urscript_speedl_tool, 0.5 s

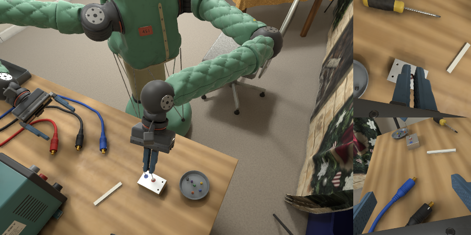R -408 574 437, 82 42 -40, -47 8 -88, 110. L -100 586 276, -18 83 -52, -95 0 33, 7. Camera 704, -3 79 61, 100 4 0

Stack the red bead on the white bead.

speedl(in_tool([0.000, 0.001, 0.000, 0.00, 0.00, 0.00]), a=5) # right
rq_move(0) # right
speedl(in_tool([-0.012, 0.000, 0.014, 0.00, 0.00, 0.00]), a=5) # left
rq_move(244) # left
